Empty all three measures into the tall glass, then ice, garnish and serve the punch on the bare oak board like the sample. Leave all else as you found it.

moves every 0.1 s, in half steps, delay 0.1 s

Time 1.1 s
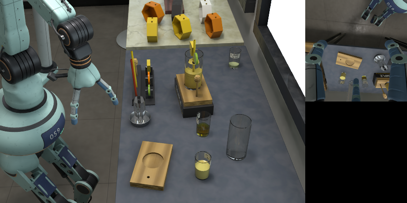C540 R445688474500600499540501592142t500418647i571541647m429541647e385596529

hold
B502501505
B509504516
B518508532
B525512546
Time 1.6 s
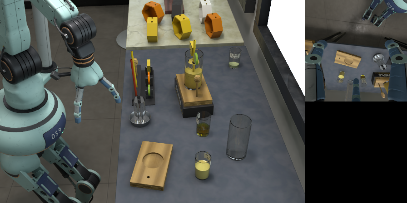C540 R448687477501600499537501593142t500418647i571541647m429541647e387596530

B531515557
B535517565
B537518570
B537518569
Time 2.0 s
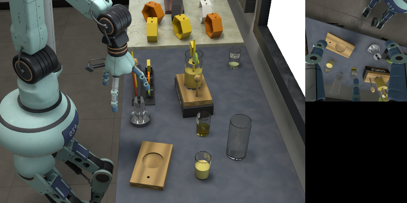C540 R473688491501600499520501598142t500418647i571541647m429541647e402596532

B534517564
B529515556
B523511543
B515507529
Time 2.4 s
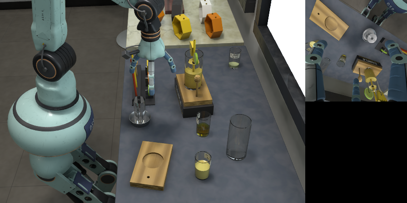C540 R496688510500600499501501600142t500418647i571541647m429541647e418596537

B507503514
hold
hold
hold
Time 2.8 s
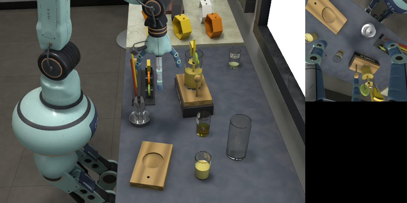C540 R499688515501600499497501600142t500418647i571541647m429541647e422596539

hold
hold
hold
hold
R509502495t500509500i492495500m508495500
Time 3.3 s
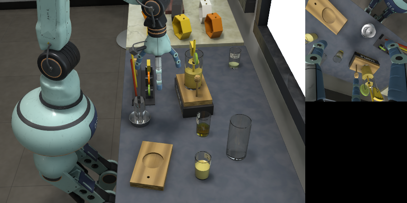C540 R499688514501600499498501600142t500418647i571541647m429541647e422596539

R522506489t500512500i490494500m510494500
R539510477t500511500i490495500m510495500
R556512467t500508499i491495499m509495499
R571516460t500506500i491495500m509495500
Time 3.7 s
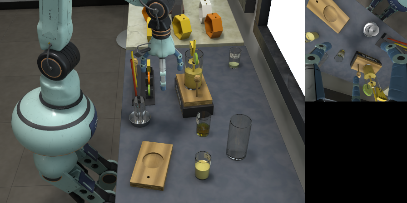C540 R504689512501600499497501600125t500429647i561535647m439535647e427596538

R580518455t500505500i491494500m509494500
R585520451t500506500i496498500m504498500
R585520451t500507500i496498500m504498500
R583520452t500508500i496498500m504498500
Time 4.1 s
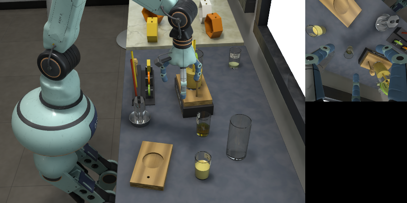C540 R521692502500600500497500600106t500436647i552530647m448530647e445602531

R585520451t500500501i499499500m501499500
R585520451t500505500i488493499m512493499
R585520451t500501500i499499500m501499500
R586520453500500500500t500503499
